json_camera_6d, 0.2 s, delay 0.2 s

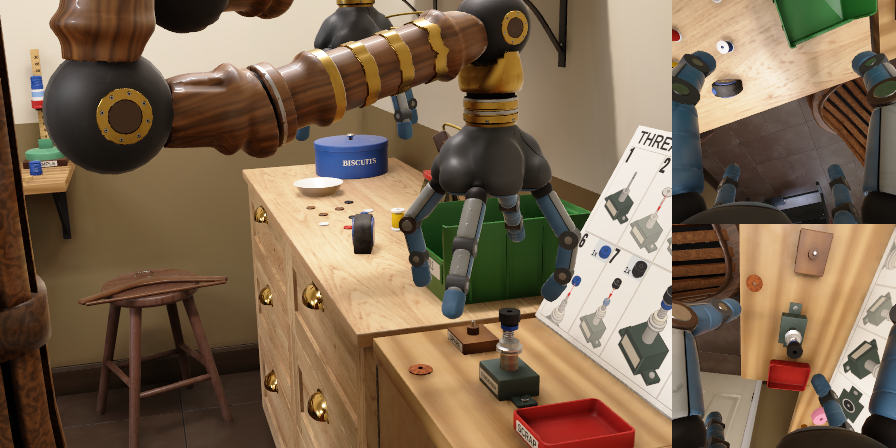R 175 64 979, 3 97 25, 91 7 -40, 128, tips 0 -79 179, 146 0 157, 0 69 179, -146 0 157. L 37 -163 1365, 4 97 25, 60 18 -78, 195, tips 0 110 179, 110 0 179, 0 -110 179, -110 0 179. Camera 444, -4 -97 -25
{"right": {"position": [0.175, 0.064, 0.979], "rotation": [0.404, -0.243, 0.882, 0.914, 0.071, -0.399], "gripper": 0.128, "thumb": [0.000, -0.079, 0.179], "index": [0.146, 0.000, 0.157], "middle": [0.000, 0.069, 0.179], "ring": [-0.146, 0.000, 0.157]}, "left": {"position": [0.037, -0.163, 1.365], "rotation": [0.800, -0.178, 0.573, 0.599, 0.180, -0.780], "gripper": 0.195, "thumb": [0.000, 0.110, 0.179], "index": [0.110, 0.000, 0.179], "middle": [0.000, -0.110, 0.179], "ring": [-0.110, 0.000, 0.179]}}

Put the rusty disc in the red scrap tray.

{"right": {"position": [0.130, 0.064, 1.006], "rotation": [0.138, -0.252, 0.958, 0.990, 0.001, -0.142], "gripper": 0.097, "thumb": [0.000, -0.063, 0.179], "index": [0.146, 0.000, 0.157], "middle": [0.000, 0.050, 0.179], "ring": [-0.145, 0.000, 0.157]}, "left": {"position": [0.037, -0.163, 1.365], "rotation": [0.800, -0.180, 0.573, 0.599, 0.179, -0.780], "gripper": 0.195, "thumb": [0.000, 0.110, 0.179], "index": [0.110, 0.000, 0.179], "middle": [0.000, -0.110, 0.179], "ring": [-0.110, 0.000, 0.179]}}
